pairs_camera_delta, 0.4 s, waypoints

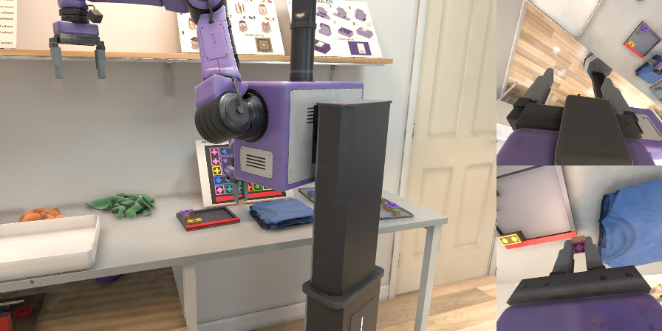R -30 121 1348, 1 97 23, 91 -10 39, 24. L -430 -234 919, 0 97 23, 72 -16 67, 94. Base. Camera 526, 0 -97 -23

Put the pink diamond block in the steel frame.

R: position x=-37 y=+31 z=+8 rotation rx=-0.3 ry=-0.6 rz=+0.5 grip=-7 | L: position x=+1 y=+0 z=+0 rotation rx=+0.0 ry=+0.0 rz=+0.0 | base forward=+0 left=+0 turn_left=+0.0
